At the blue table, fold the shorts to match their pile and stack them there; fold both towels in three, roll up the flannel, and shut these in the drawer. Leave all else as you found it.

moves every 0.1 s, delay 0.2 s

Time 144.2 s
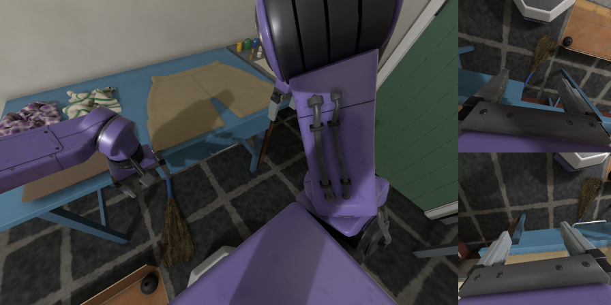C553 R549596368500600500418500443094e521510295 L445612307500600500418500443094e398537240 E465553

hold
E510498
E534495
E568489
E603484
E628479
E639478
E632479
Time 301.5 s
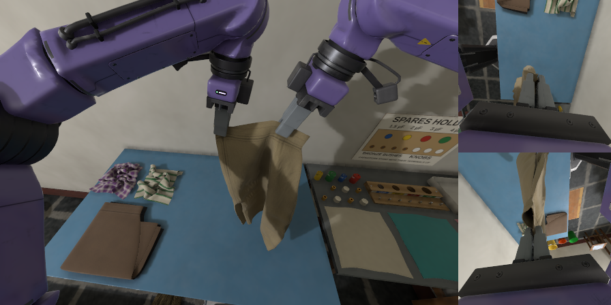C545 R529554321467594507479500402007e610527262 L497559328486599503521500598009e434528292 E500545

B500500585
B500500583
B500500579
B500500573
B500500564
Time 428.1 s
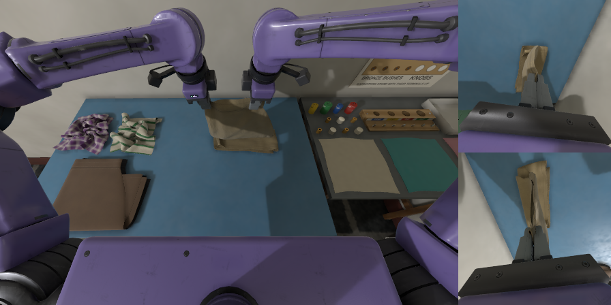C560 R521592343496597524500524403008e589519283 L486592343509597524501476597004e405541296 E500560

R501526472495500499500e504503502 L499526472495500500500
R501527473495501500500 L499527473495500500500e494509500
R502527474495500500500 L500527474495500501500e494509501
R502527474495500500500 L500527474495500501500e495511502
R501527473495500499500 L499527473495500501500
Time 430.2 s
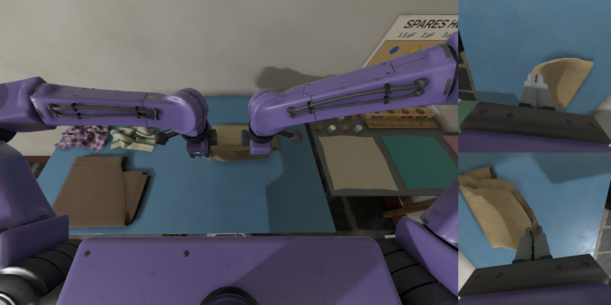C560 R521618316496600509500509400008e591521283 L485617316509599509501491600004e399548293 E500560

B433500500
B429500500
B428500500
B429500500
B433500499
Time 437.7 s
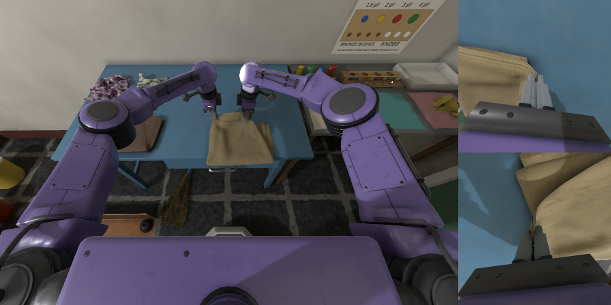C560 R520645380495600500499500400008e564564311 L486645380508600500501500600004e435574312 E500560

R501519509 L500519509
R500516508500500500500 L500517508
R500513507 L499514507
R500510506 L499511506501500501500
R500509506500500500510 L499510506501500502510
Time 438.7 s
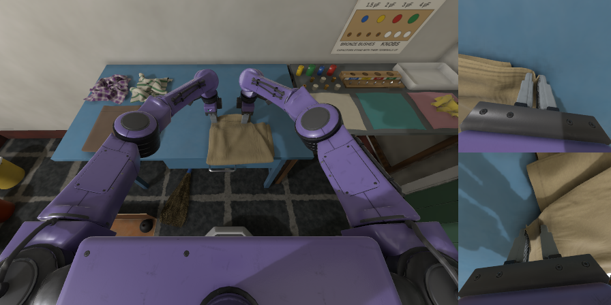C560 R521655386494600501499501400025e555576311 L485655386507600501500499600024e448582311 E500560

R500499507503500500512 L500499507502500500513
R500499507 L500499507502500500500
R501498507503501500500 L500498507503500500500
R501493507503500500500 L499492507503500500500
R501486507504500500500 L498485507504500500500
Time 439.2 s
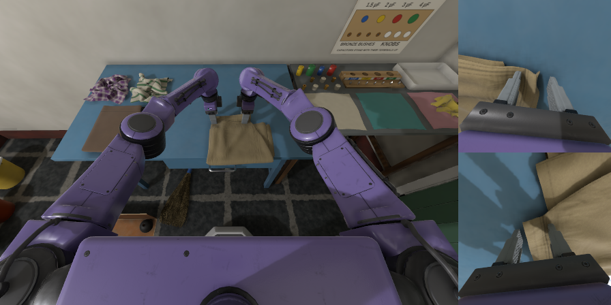C560 R521654389494600504499504400050e552578310 L485655389507600504501496600050e451582310 E500560

R501481507504500500500 L498479507504500500500
R502480507504500500500 L498479507505500500500
R501486504503500500500 L499485504e488493503
L499492502e493497502
Le497502501
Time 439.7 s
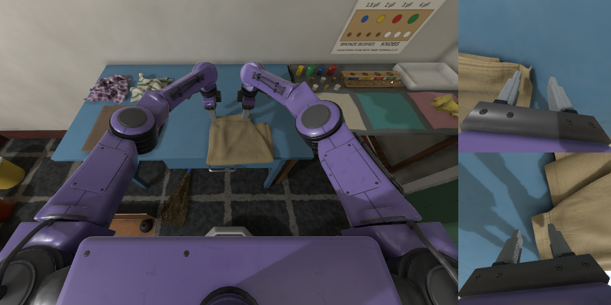C560 R521648392494599509499509400050e554574311 L485648392507599510501490600050e447579312 E500560

R500500500
hold
hold
R503494497505498499503 L501495497505500501503
R507490492511497499500 L502490492510499502500
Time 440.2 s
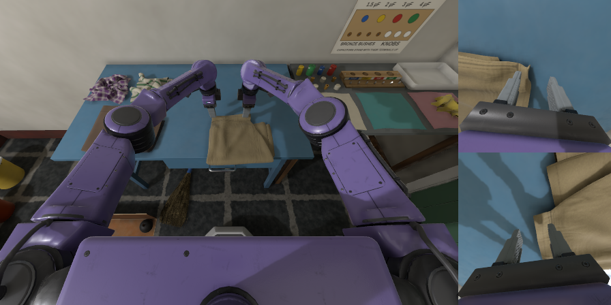C560 R522647392494599510499510401050e556572311 L485647392507599511501489599050e445578312 E500560

R511484487516495499505e550446497 L503485487515499502500
R513482481518494500500 L503482481518499502500
R513482480519493500506 L504483480519500502503
R513488480519494500500 L504488480519500502500
R511493480518495501500 L504493481518500502500e477480493
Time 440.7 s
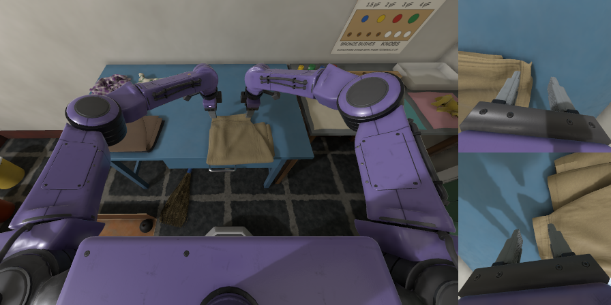C560 R525642388495596528505529404056e569557310 L485642389504596528500472596056e431570312 E500560

R511496481518495501500 L504496481518499501500e482485494
R511496481518495502503e496463483 L504496481518499501500
R512497480517495501500e498470485 L505496481518499501500
R512497479517495501500e518487489 L504495482518500501504
R512497480517495501500e540505493 L505496482518500502500
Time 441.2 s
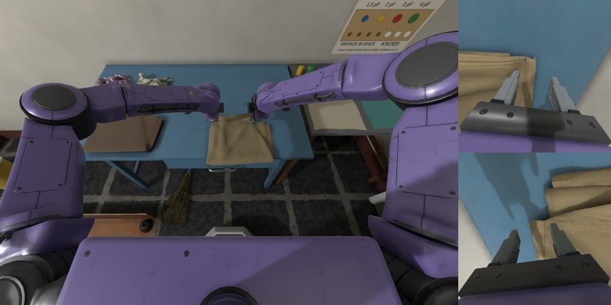C560 R530638381491584553511554417059e575538303 L487639380502584553500446584056e421561309 E500560

R509496485516496502500e546514495 L504496485515500501500
R505496492 L503498490510499501500
L501498496
hold
hold
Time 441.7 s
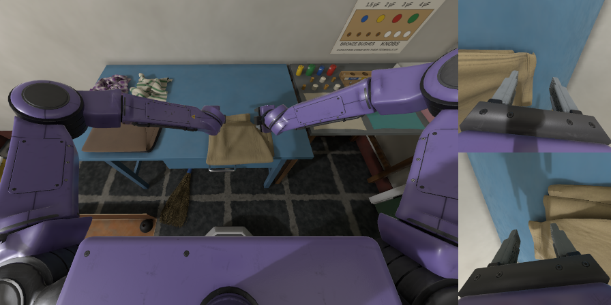C560 R534637374486571569514570430059e586538299 L488637374501571571501429571060e418559308 E500560

hold
hold
hold
hold
hold
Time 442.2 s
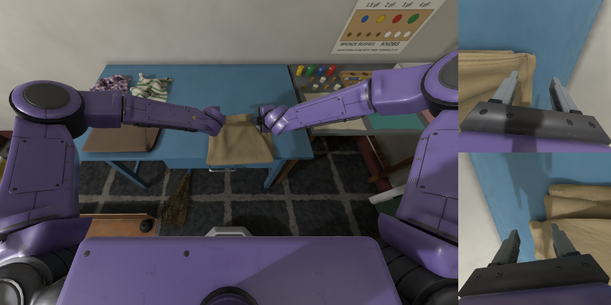C560 R534637374486571569514570430059e587538299 L488637374500571571500429571060e419559308 E500560

B497500500
B486500500
B469500500
R500498497501500500500 B453500500
B444500500
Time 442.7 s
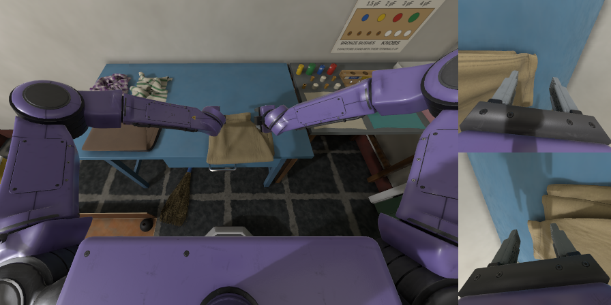C560 R534638373486572568514570430059e587538299 L488638373500571570500430571060e419559308 E500560

B442500500
R500498498 B446500500
B458500500
B474500500
hold
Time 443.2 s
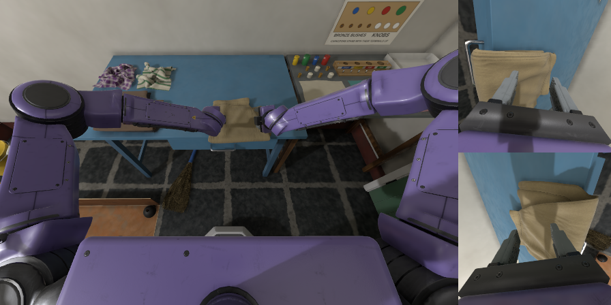C560 R534637374486571570515571431059e588538303 L488637375500570571500429570060e419559312 E500560

hold
hold
hold
hold
hold
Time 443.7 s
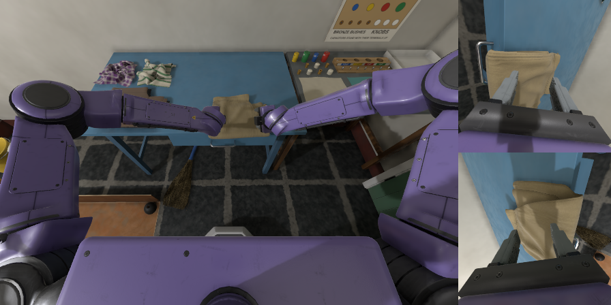C560 R534637373486571569514570431059e588538298 L488638374500571571500429571060e419559307 E500560

hold
hold
R500505493503500501500 L500505493503500500500
R501509485506500501500 L500509483506500500500
R501513477509500502500 L501513475509500500500
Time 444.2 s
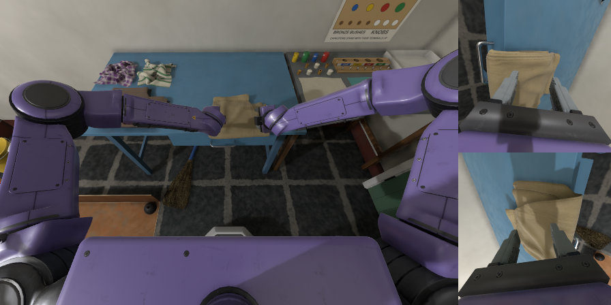C560 R534637373486571569514571431059e588538299 L488637374500571571500429571060e419559308 E500560

R501513477510500502500 L501512474510500500500
R500514477510500503500 L501513475510500500500
R500514479510500503500 L501515476510500500500e500517502
R501519479509500503500 L501519478509500500500
R502524481508500502500 L501525480508500500500
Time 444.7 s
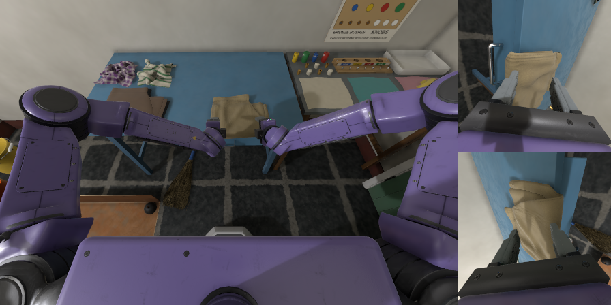C560 R534642365485561578512579440059e596547299 L488642364500561579500421561060e419562309 E500560

R503528483507500501500e501528507 L500527483507500500500
R502529484506500501500e471507517 L500528485507500500500
R502522488505500501500e454489520 L499521488
Re460485515 L500513492
L499504497501500500500
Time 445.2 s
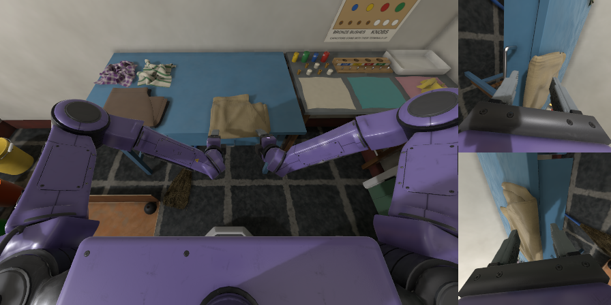C560 R535653357483552584510586449059e598559302 L488653357501551586500414551060e421572310 E500560

R501500500500500500500
hold
hold
R500500501500500500507 L499500502500500500503
R500502507e493498502 L499501508
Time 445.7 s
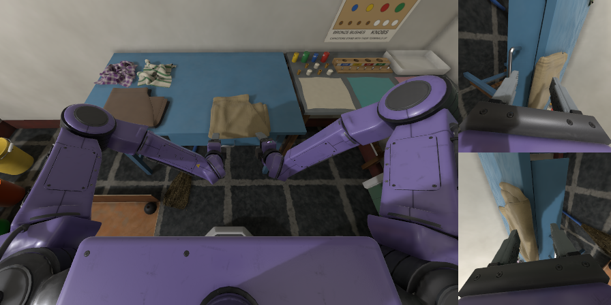C560 R535655356482550585510587451059e588555306 L488655355500550587501413550060e422575310 E500560

R502504514500500500509e479493505 L499502516500500500504
R503506521e466488507 L500503521
R502505523500500499500e456486507 L500504523
R500504521e459488505 L500504520
R499502517e465492503 L500503517
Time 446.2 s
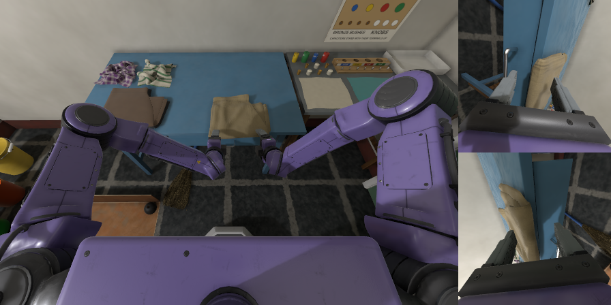C560 R536656361482550585510587451072e583554307 L488656360500550587500413550066e423575310 E500560

R499502515e471495502 L500502515
R499502514e472497501 L500502515
R499503514e470499501 L500503515
R498503514e470499500 L499504513
R498504510e477501500 L500504509
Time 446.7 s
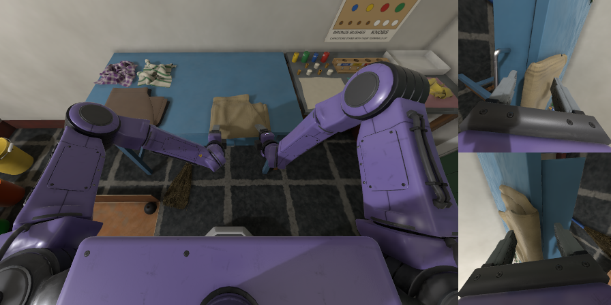C560 R536658368483550585510587451072e568550309 L488657368500550587500413550066e425574311 E500560

R499505505e485503500 L500505504
R500507500e493505501 L500506501
R501507499e495505501 L500507500
R500507500 L500507500
R500507500 L500507500
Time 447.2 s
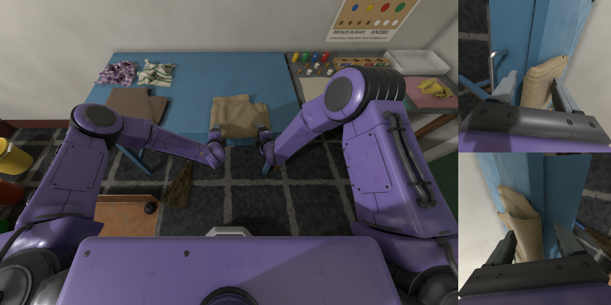C560 R536660371483550585511587451072e559551309 L489659371500550587500413550066e427575311 E500560

R500506500 L500507500
R500506500 L500506500
R500504500 L500505499
hold
hold
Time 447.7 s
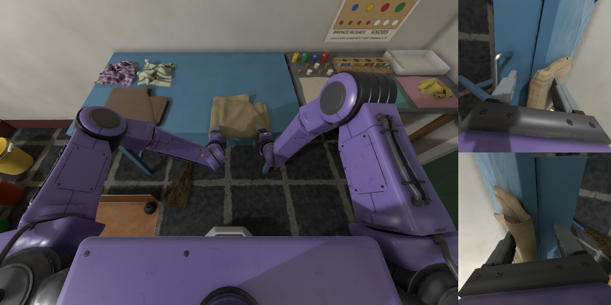C560 R536662371483550585510587451072e559553309 L488662371500550587500413550066e428577311 E500560

L500500500
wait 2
R500501500e496501500
R500502500e494501500 L501501500
R500503499500500501500e493502500
R500503499500500501492 L501501499500501499494
R500501499 L500499499
